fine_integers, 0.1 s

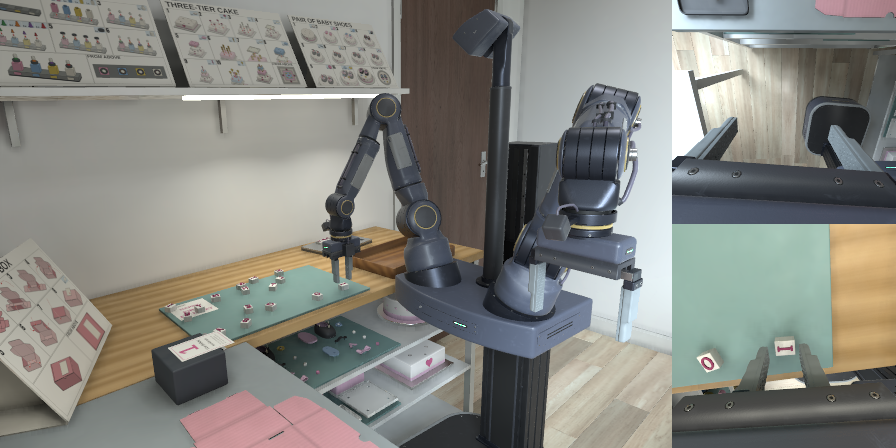R 252 -331 847, 0 0 -100, -100 -2 0, 36. L 421 463 1051, 0 0 -100, 0 -100 0, 110. Base. Camera 1032 763 1339, -56 -80 -23, -81 58 -4
25226,-33145,84747,22411,-21994,-14,3587,42148,46342,105118,31396,3,-22,11000,0,0,0

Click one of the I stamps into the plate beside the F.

25200,-33058,83403,22273,-22128,-25,3587,42153,46338,105140,31398,2,-28,11000,-26,-2,1
